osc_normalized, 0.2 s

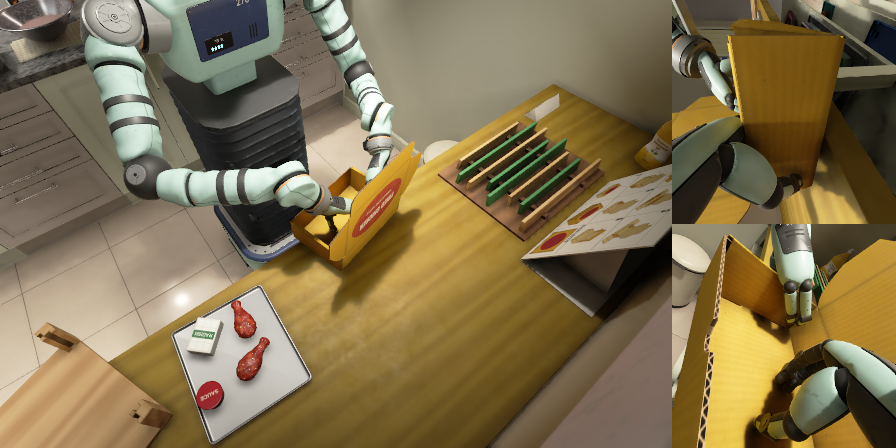R 564 -19 761, 8 1 -100, 46 89 4, 36, tips 13 15 105, 18 63 105, 3 63 105. L 573 110 771, 71 11 -70, -28 95 -13, 8, tips 13 -32 102, 17 -52 104, 3 -53 105. Base. Camera 940 -304 1445, -47 33 -82, 60 80 -3

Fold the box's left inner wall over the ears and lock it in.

[0.001, 0.003, -0.001, 0.000, 0.000, 0.000, 0.12, -0.007, 0.003, 0.006, 0.000, 0.000, 0.000, 0.000, 0.000, 0.000, -0.001, 0.003, 0.002, -0.024, -0.004, -0.002, 0.99, 0.003, -0.007, 0.001, 0.001, -0.004, 0.006, 0.003, 0.006, 0.000, 0.000, 0.000, 0.000]
